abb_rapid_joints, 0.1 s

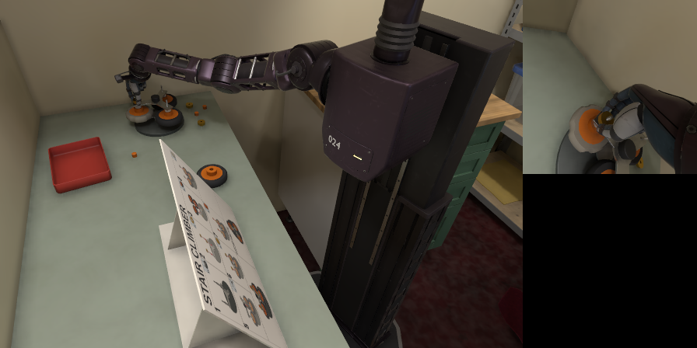R joints 5 63 31 49 20 -69 45, 267 -756 103, 0 1 -100, -3 -100 -1, 18, tips 15 24 105, 21 55 105, 5 55 105, -8 34 52, -17 33 47. Torso joints 707. Base. Camera 629 371 746, -47 -60 -65, -80 61 2
MoveAbsJ [5.2,62.8,31.5,49.3,20.1,-69.3,44.7], vmax, fine, tool0;
g_MoveTo 18.3;
Set_thumb [15.0,24.2,104.6];
Set_index [20.7,55.4,105.1];
Set_middle [4.8,54.7,104.7];
Set_ring [-7.9,33.6,51.7];
Set_little [-17.4,33.0,46.6];
Set_torso [707.4];
Set_base [0.0,0.0,0.0];

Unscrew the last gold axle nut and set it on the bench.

MoveAbsJ [-4.7,63.4,42.4,48.4,40.8,-59.7,8.7], vmax, fine, tool0;
g_MoveTo 3.0;
Set_thumb [16.5,45.2,97.4];
Set_index [18.9,45.3,102.3];
Set_middle [5.1,46.2,101.7];
Set_ring [-7.9,33.6,50.2];
Set_little [-17.3,32.9,45.3];
